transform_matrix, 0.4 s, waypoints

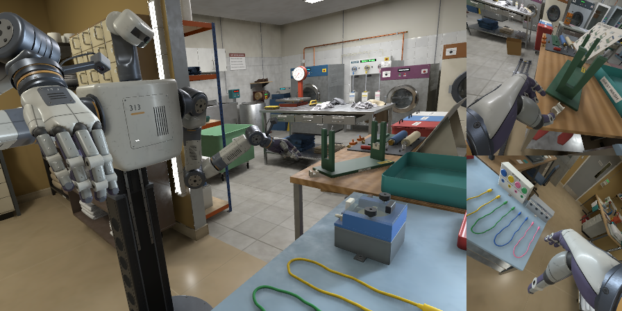R 518 -340 325, 0 0 -100, 100 0 0, 96, tips 15 -12 123, 21 106 124, 4 106 125, -13 107 122, -28 104 102. L 304 601 98, 73 23 -64, 31 -95 1, 28, tips 15 -17 124, 15 -77 126, 6 -44 75, -10 -40 66, -22 -39 60. Base. Camera 935 -474 444, -67 70 -26, 74 67 -8
right matrix: 0.001 1.000 0.000 0.518 1.000 -0.001 -0.001 -0.340 -0.001 0.000 -1.000 0.325; gripper: 0.096; thumb: 0.015 -0.012 0.123; index: 0.021 0.106 0.124; middle: 0.004 0.106 0.125; ring: -0.013 0.107 0.122; little: -0.028 0.104 0.102
left matrix: 0.607 0.312 0.731 0.304 0.206 -0.950 0.234 0.601 0.768 0.008 -0.640 0.098; gripper: 0.028; thumb: 0.015 -0.017 0.124; index: 0.015 -0.077 0.126; middle: 0.006 -0.044 0.075; ring: -0.010 -0.040 0.066; little: -0.022 -0.039 0.060
base: 0.000 0.000 0.000

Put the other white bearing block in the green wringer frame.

right matrix: 0.001 1.000 0.000 0.518 1.000 -0.001 0.000 -0.340 0.000 0.000 -1.000 0.325
left matrix: 0.525 0.655 0.544 0.344 0.454 -0.756 0.472 0.609 0.720 -0.001 -0.694 0.050; gripper: 0.027; index: 0.015 -0.076 0.125; ring: -0.010 -0.040 0.065; little: -0.021 -0.039 0.060
